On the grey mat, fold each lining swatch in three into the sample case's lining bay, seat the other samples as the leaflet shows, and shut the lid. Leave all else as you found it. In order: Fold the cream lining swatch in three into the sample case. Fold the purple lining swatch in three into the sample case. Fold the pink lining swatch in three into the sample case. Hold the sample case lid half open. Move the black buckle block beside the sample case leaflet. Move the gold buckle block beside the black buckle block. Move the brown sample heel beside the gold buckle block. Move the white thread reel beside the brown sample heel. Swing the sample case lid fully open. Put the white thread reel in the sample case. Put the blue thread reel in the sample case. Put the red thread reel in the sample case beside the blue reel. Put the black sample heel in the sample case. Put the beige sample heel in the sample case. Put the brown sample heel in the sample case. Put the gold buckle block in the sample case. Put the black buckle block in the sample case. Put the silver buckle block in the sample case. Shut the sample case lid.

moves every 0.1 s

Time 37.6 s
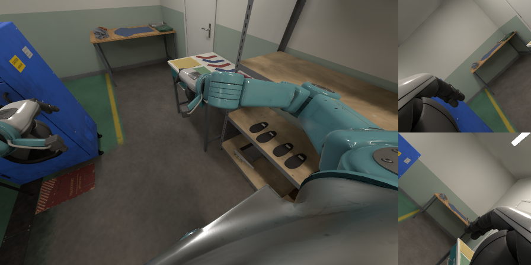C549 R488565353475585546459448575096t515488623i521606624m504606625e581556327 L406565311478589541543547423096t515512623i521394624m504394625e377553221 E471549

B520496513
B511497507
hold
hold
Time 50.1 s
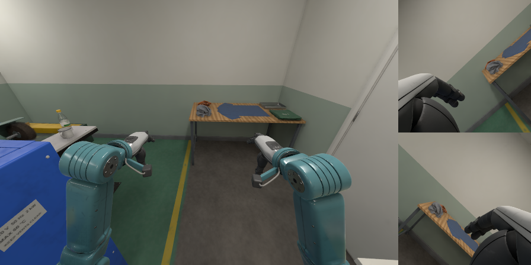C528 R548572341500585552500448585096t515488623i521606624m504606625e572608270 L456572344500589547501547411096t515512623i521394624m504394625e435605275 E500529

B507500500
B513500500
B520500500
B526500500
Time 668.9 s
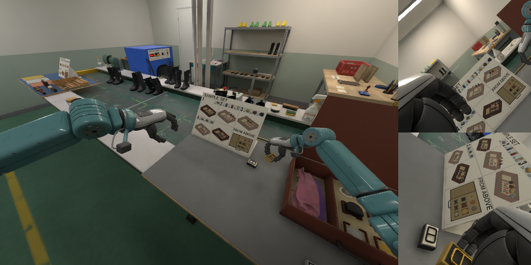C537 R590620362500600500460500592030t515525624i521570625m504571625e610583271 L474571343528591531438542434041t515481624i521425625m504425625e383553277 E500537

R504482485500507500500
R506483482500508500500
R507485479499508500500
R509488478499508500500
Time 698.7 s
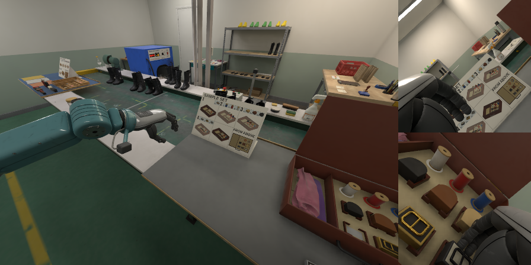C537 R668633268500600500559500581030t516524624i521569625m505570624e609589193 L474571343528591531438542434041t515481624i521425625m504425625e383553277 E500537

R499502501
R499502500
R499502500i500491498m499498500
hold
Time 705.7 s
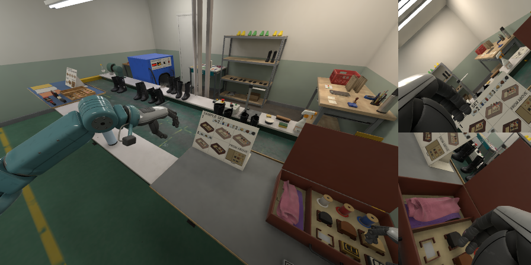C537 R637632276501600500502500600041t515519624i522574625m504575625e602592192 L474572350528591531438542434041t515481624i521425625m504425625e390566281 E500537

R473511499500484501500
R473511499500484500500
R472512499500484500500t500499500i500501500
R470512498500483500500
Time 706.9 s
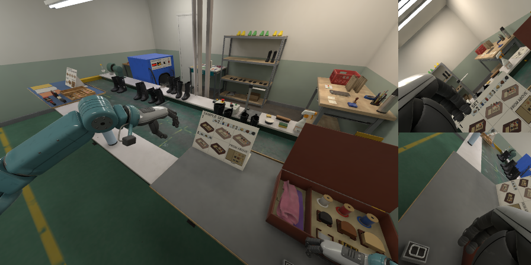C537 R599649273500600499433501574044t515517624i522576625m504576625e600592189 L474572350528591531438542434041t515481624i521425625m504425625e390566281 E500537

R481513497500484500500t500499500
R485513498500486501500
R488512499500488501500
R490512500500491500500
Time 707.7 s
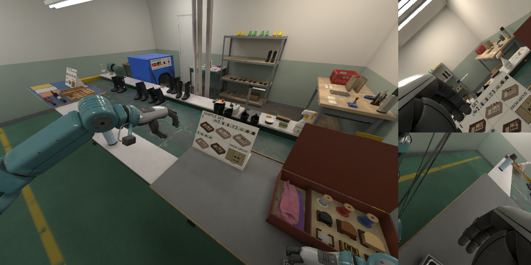C537 R589659272500600499414500551045t515517624i522577625m504577625e602595194 L474571350528591531438542434041t515481624i521425625m504425625e390566281 E500537

R496509500500496500500
R497509500500496500500
R498508500500497500500
R499506500500497500500
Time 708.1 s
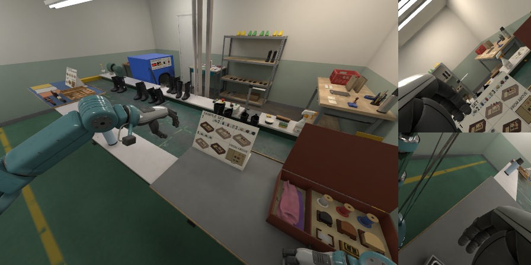C537 R587663272500600500411500546045t515517624i522577625m504577625e602596196 L474571350528591531438542434041t515481624i521425625m504425625e390566281 E500537

R499506500500498500500
hold
R500501500
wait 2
R500501500
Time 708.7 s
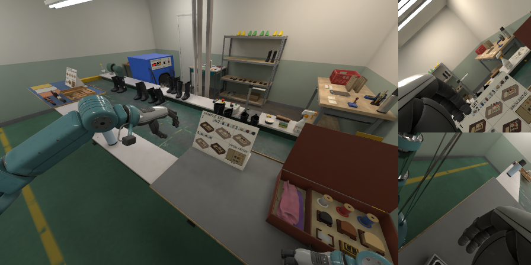C537 R587665272500600500410500545045t515517624i522577625m504577625e602596197 L474571350528591531438542434041t515481624i521425625m504425625e390566281 E500537

R500504500
R500506500
R500506500
R500505500
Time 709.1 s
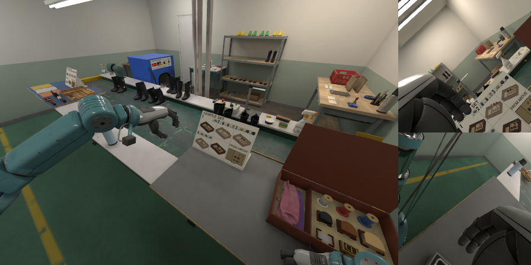C537 R587667272500600499411500545045t515517624i522577625m504577625e602597198 L474571350528591531438542434041t515481624i521425625m504425625e390566281 E500537

R500505500
R500506500
R500506500
R500506500
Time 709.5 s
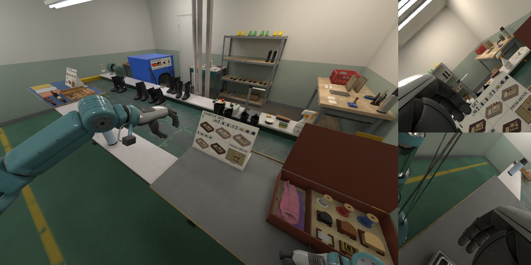C537 R587669272500600499410500545045t515517624i522577625m504577625e601598198 L474571350528591531438542434041t515481624i521425625m504425625e390566281 E500537

R500506500
R500505500
R500505500
R500506500
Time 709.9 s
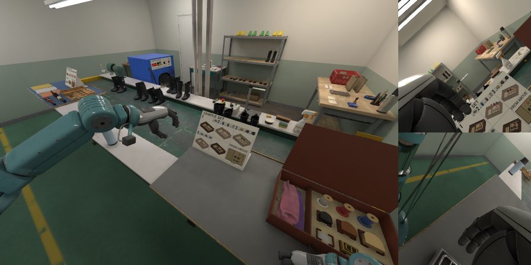C537 R587672272500600500410500545045t515517624i522577625m504577625e600598199 L474571350528591531438542434041t515481624i521425625m504425625e390566281 E500537

R500506500
R500505501
R500505501501500500500
R500506500t500501500
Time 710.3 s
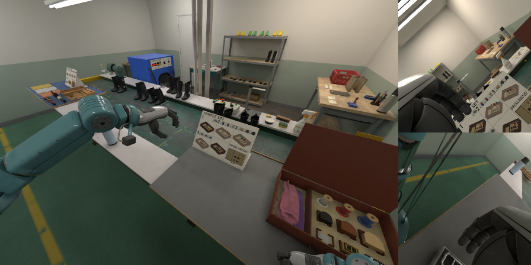C537 R587674272500600500410500544045t515517624i522577625m504577625e600599200 L474571350528591531438542434041t515481624i521425625m504425625e390566281 E500537

R500506499
R500506500
R500506500
R500506500
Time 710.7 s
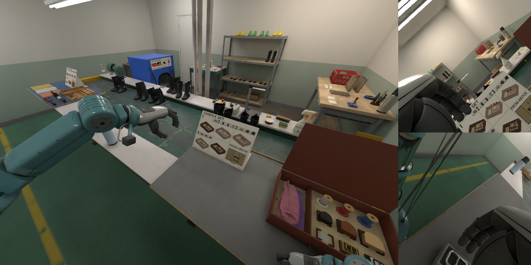C537 R587677272500600500411500545044t515517624i522577625m504577625e599600200 L474571350528591531438542434041t515481624i521425625m504425625e390566281 E500537

R500505500
R500505500
R500505500
R500503500
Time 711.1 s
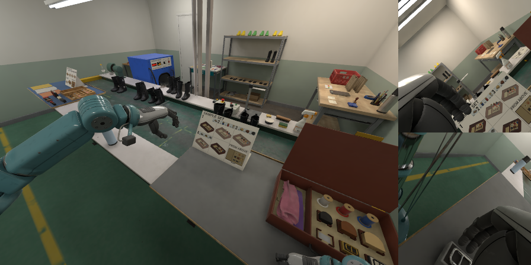C537 R587679272500600500410500545044t515517624i522577625m504577625e599601201 L474571350528591531438542434041t515481624i521425625m504425625e390566281 E500537

hold
hold
Rt500502500i499497500m501497500
Rt500503500i499498500m501499500
Rt501509499i499495499m500497499
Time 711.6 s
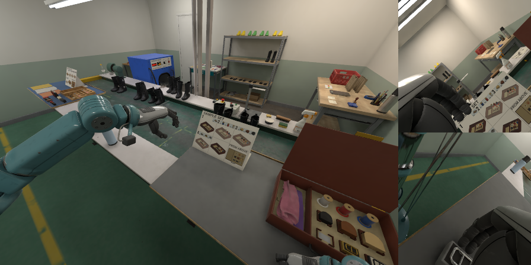C537 R587679272500600500410500545041t515519624i521575625m504575625e599601201 L474571350528591531438542434041t515481624i521425625m504425625e390566281 E500537

Rt500502500i500499500m500499500
Rt500506499i500496499m500497499
Rt500499500i500501500m500500501
Rt500505499i500497500m500498500
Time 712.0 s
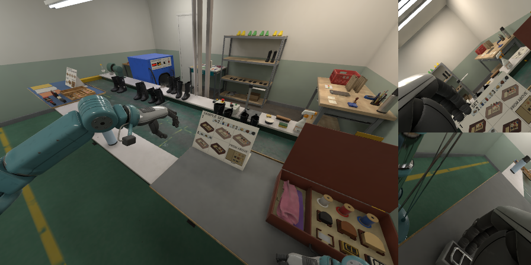C537 R587679272500600500410500545035t515523624i521573625m504574625e599601201 L474571350528591531438542434041t515481624i521425625m504425625e390566281 E500537

Rt501510498i500493499m500497499
Rt501514497i500491498m500495498
Rm500496499
Ri500491498m500496499
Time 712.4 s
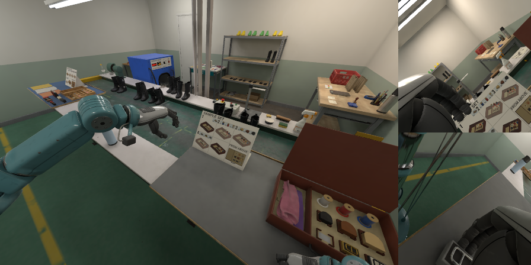C537 R587679272500600500410500545030t516526623i521571624m504572625e599601201 L474571350528591531438542434041t515481624i521425625m504425625e390566281 E500537

Ri500491499
Rt501513497
Rm500496499
hold
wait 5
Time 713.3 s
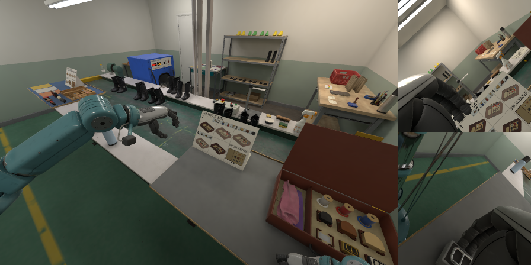C537 R587679272500600500410500545030t515526624i521571625m504572625e599601201 L474571350528591531438542434041t515481624i521425625m504425625e390566281 E500537

R500497500500501500500
R500494500
R500491500500501500500
R500490500500502500500
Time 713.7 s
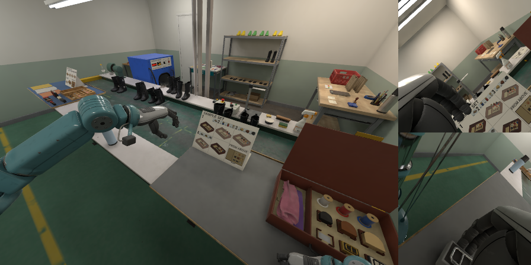C537 R587677272500600500411500546030t515526624i521571625m504572625e599600200 L474571350528591531438542434041t515481624i521425625m504425625e390566281 E500537

R500490500
R501490500500502500500e498499496
R501490501
R500490500500502500500
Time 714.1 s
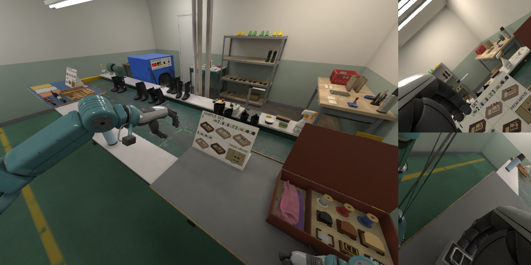C537 R587673272500600500412500548030t515526624i521571625m504572625e599599198 L474571350528591531438542434041t515481624i521425625m504425625e390566281 E500537

R501488500500502500500
R502488500500502500500
R502489501500502500500
R501489501500503500500
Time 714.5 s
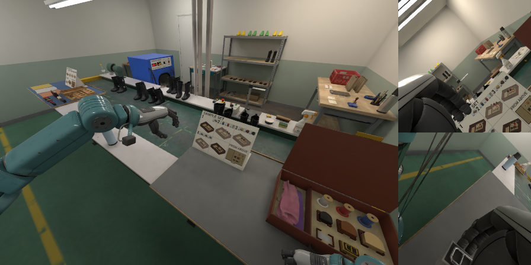C537 R588668272500600500414500551030t515526624i521571625m504572625e599598196 L474571350528591531438542434041t515481624i521425625m504425625e390566281 E500537

R502488500499505500500
R503488500500507501500
R504487502500509501500
R505487503500510500500
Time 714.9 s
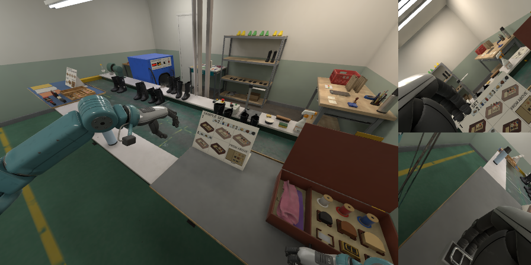C537 R589662272499600500420500559030t515526624i521571625m504572625e599596194 L474571350528591531438542434041t515481624i521425625m504425625e390566281 E500537

R506486503500510499500
R508486504500510500500i499490498m500496500
R509486505500511500500
R510486505500511500500
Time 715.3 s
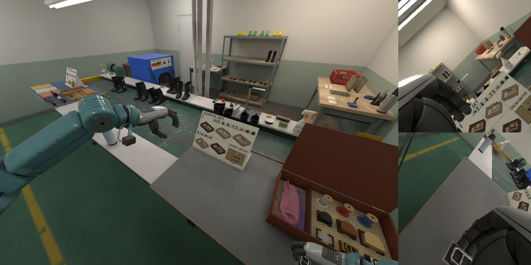C537 R592656274500600500430500571030t515526624i521571625m504572625e598595191 L474572350528591531438542434041t515481624i521425625m504425625e390566281 E500537

R511487505500511500500
R512488506500511500500
R513489507500511500500
R514490507500511500500
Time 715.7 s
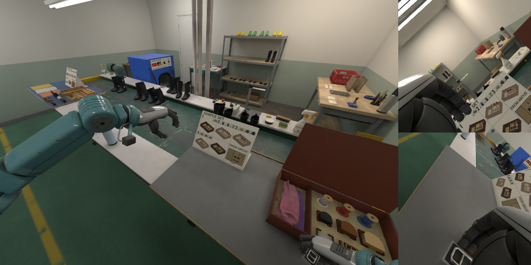C537 R598651277500600500443500582030t515526624i520571625m504572626e597595190 L474571350528591531438542434041t515481624i521425625m504425625e390566281 E500537

R514493507500511500500
R514495507500512499500
R515497508500514499500e491507503
R516497508501517500500
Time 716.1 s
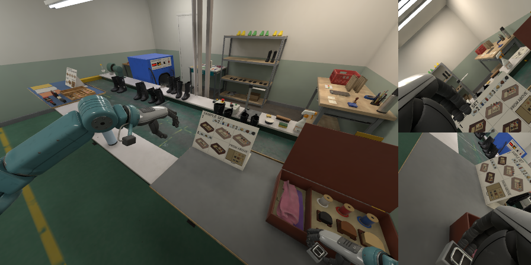C537 R604649280500600500459500591030t515526624i520571625m504572626e595597191 L474572350528591531438542434041t515481624i521425625m504425625e390566281 E500537

R518498509500518500500
R518499509500516500500
R512499506500510500500
R504500502
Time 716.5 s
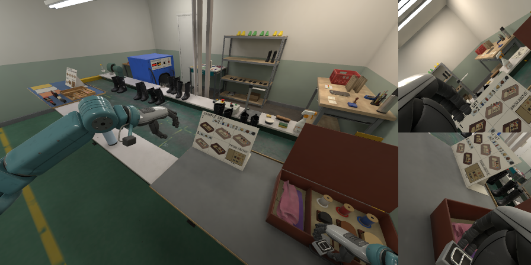C537 R611648283499600500480500598030t515526624i520571625m504572626e593600194 L474572350528591531438542434041t515481624i521425625m504425625e390566281 E500537

hold
hold
R508499505500507499500
R517498510500514499500
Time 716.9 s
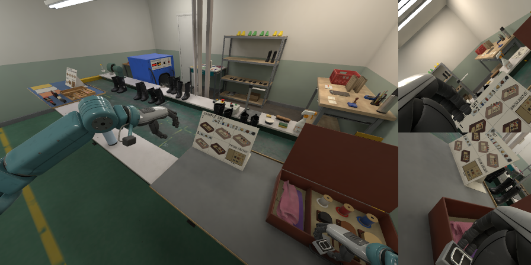C537 R612648284500600500484500599030t515526624i520571625m504572626e592601195 L474572350528591531438542434041t515481624i521425625m504425625e390566281 E500537

R521498512501517500500
R521499511501518500500
R520499510500518499500
R518499509500518499500
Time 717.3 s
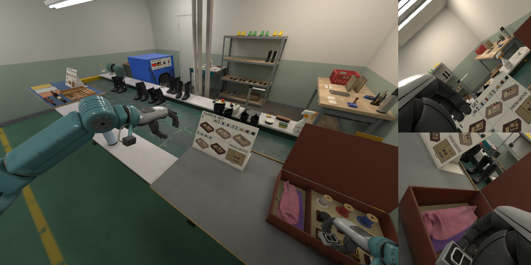C537 R621647289500600500510500599030t515526624i520571625m504572626e590605200 L474572350528591531438542434041t515481624i521425625m504425625e390566281 E500537

R517500509500516500500
R515501508500514500500
R514501508500512500500
R513502507500510500500
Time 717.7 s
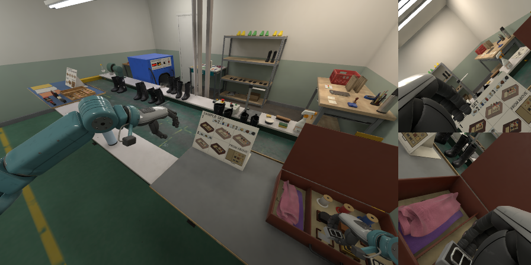C537 R628648293500600500532500595030t515526624i520571625m504572626e588608206 L474572350528591531438542434041t515481624i521425625m504425625e390566281 E500537

R513504507500509499500
R512505507500509499500
R510506506500509500500
R508506505500509500500
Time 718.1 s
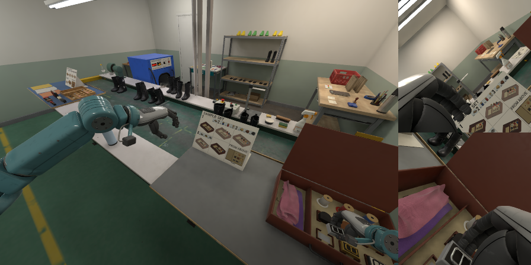C537 R633650295500600500545500590030t515526624i520571625m504572626e587610212 L474572350528591531438542434041t515481624i521425625m504425625e390566281 E500537

R507507504500509499500
R505507503500508499500
R503507502500506500500
R501506501500504500500
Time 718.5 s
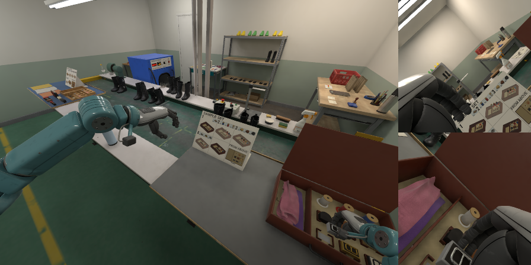C537 R635653297501600500555500584030t515526624i520571625m504572626e585612215 L474572350528591531438542434041t515481624i521425625m504425625e390566281 E500537

R500507500
R500507499
R500508500
R500508500
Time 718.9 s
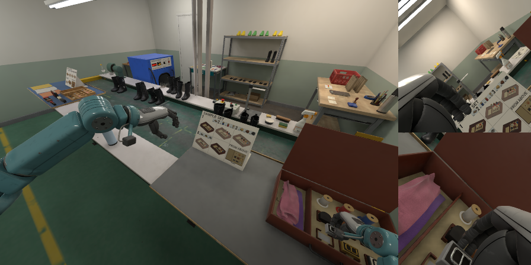C537 R635656297501600500556500583030t515526624i520571625m504572626e584613216 L474572350528591531438542434041t515481624i521425625m504425625e390566281 E500537

R500508500
R500508500
R500509500
R500509500
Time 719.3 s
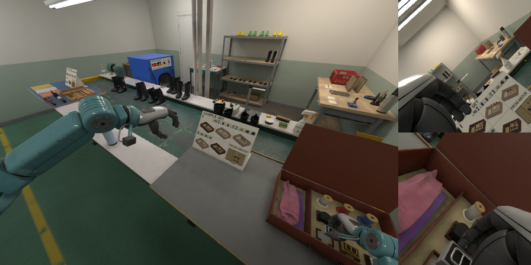C537 R635660297501600500556500583030t515526624i520571625m504572626e583613216 L474572350528591531438542434041t515481624i521425625m504425625e390566281 E500537

R500508500
R500508500
R500507500
R500507500
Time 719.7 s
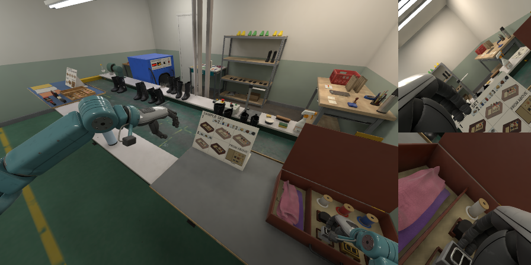C537 R635663297501600500556500583030t515526624i520571625m504572626e582613216 L474572350528591531438542434041t515481624i521425625m504425625e390566281 E500537

R500507500
R500506500
R500504500
hold
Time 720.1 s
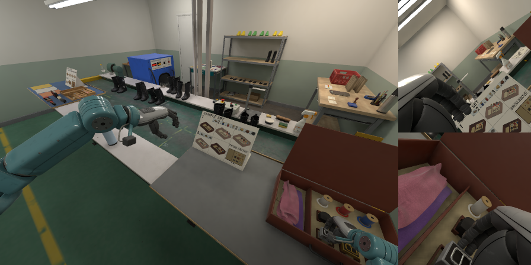C537 R635666297501600500556500583030t515526624i520571625m504572626e582613217 L474572350528591531438542434041t515481624i521425625m504425625e390566281 E500537

hold
hold
R500501500
R500502500
R500504500
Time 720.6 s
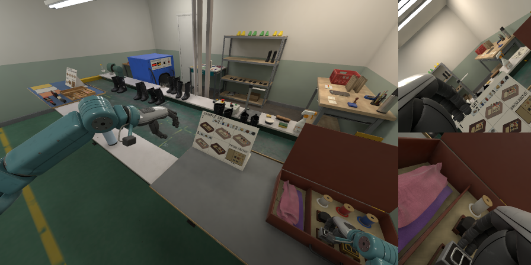C537 R635666297501600500556500583030t515526624i520571625m504572626e582614217 L474572350528591531438542434041t515481624i521425625m504425625e390566281 E500537

R500505500
R500504500
R500504500
R500504500
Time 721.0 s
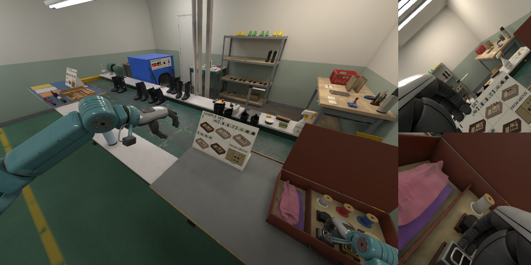C537 R635669297501600500556500583030t515526624i520571625m504572626e582614217 L474572350528591531438542434041t515481624i521425625m504425625e390566281 E500537

R500504500
R500504500
R500504500
R500504500
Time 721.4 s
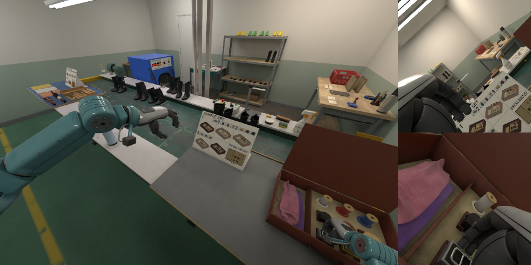C537 R635670297501600500556500583030t515526624i520571625m504572626e582614217 L474572350528591531438542434041t515481624i521425625m504425625e390566281 E500537

R500504500
R500503500
R500502500
R500502499
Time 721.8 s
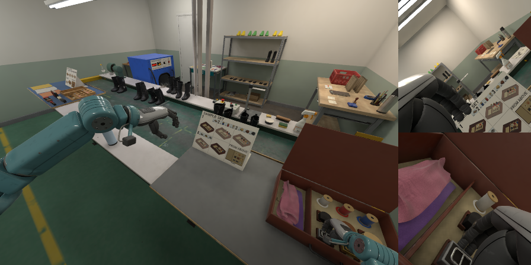C537 R635671297501600500556499583030t515526624i520571625m504571625e582614218 L474572350528591531438542434041t515481624i521425625m504425625e390566281 E500537

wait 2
R500502500t500510498i500492498m500497499
Rt500503500i500497500m500499500
Rt500499500i500501500m500501500
Rt500499500i500502500m500502500
Rt500499500i500502500m500502500
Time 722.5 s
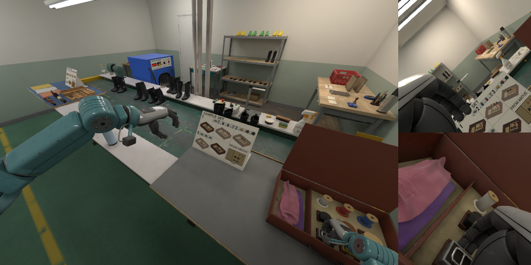C537 R635672297501600500556500583034t515524624i521572625m504573625e582614218 L474572350528591531438542434041t515481624i521425625m504425625e390566281 E500537

Rt500498500i500502500m500503500
Ri500502500
Rt500498500
R500499500t500497500
R500494500
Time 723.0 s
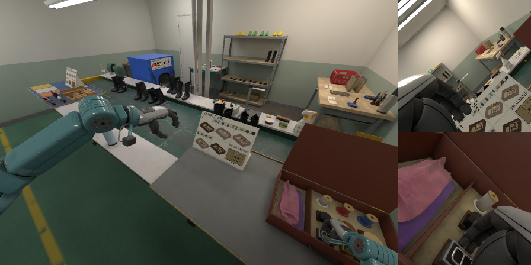C537 R635671297501600500556500583039t515521624i521575625m504575626e582614218 L474572350528591531438542434041t515481624i521425625m504425625e390566281 E500537

R500489500m500499500
R500485500
R501483501t500499500
R501482501
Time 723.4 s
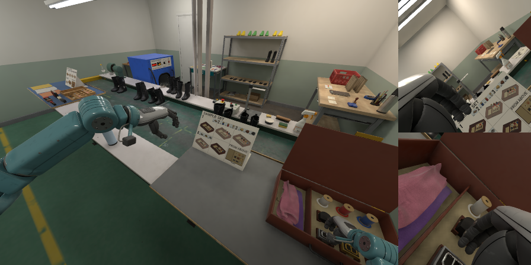C537 R636665297501600500556500583040t515520624i521575625m504575626e582613217 L474572350528591531438542434041t515481624i521425625m504425625e390566281 E500537

R501480501
R501478502501500500500e502500501
R501478502e502501501
R501486502
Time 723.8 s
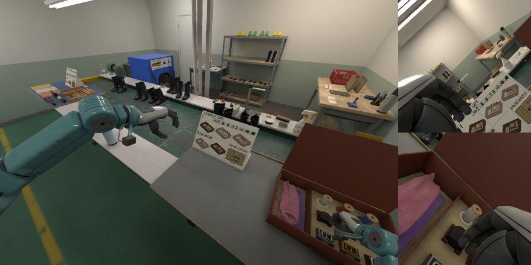C537 R636655298501600501556499583040t515519624i521575625m504575626e583613216 L474572350528591531438542434041t515481624i521425625m504425625e390566281 E500537

hold
hold
hold
R501488501501500499500
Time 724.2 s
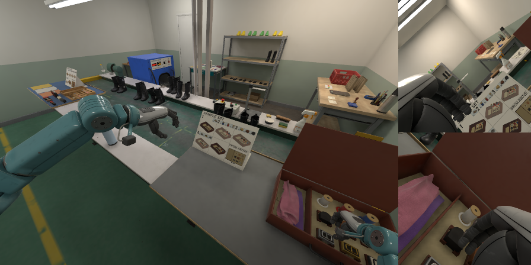C537 R636655298501600501556499583040t515519624i521575625m504575626e584613217 L474571350528591531438542434041t515481624i521425625m504425625e390566281 E500537

R502475503502500498500
R504470505502500498500
R504469506502500499500
R505468508502500499500
